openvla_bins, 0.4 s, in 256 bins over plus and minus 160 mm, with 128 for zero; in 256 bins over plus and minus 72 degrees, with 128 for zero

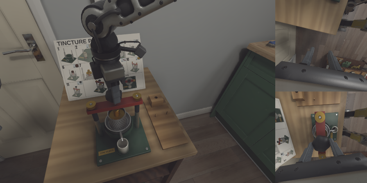R -75 5 415, 0 73 68, 42 62 -66, 51. L -360 110 322, 0 74 68, 26 65 -71, 44. Base. Camera 1316, 0 -73 -68

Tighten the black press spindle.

128 128 128 128 141 140 148 128 128 128 128 128 128 102 128 128 128
